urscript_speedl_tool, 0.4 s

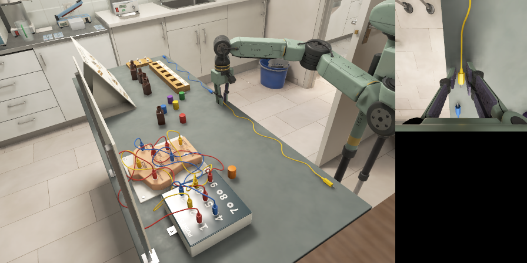R 74 593 1012, 0 100 0, -87 0 -49, 20. Base. Camera 611, -4 60 80, 100 7 0

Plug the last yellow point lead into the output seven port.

speedl(in_tool([0.000, 0.001, 0.002, 0.00, 0.00, 0.00]), a=5)
rq_move(233)
set_base([0.000, 0.000, 0.000])
